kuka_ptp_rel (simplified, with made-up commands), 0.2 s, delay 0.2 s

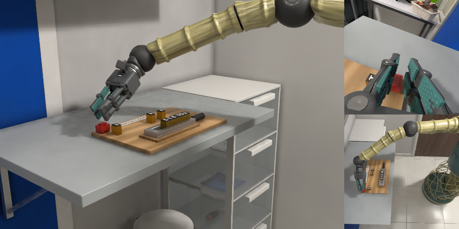R joints 99 -5 29 36 35 -60 81, 1009 199 82, -1 84 -54, 100 1 0, 20. Torso joints 652. Camera 184 1013 402, 55 -78 -28, -82 -58 -1

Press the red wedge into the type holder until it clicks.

PTP_REL {A1 -0.46, A2 -0.11, A3 -0.05, A4 -0.52, A5 -0.04, A6 -0.12, A7 -0.04}
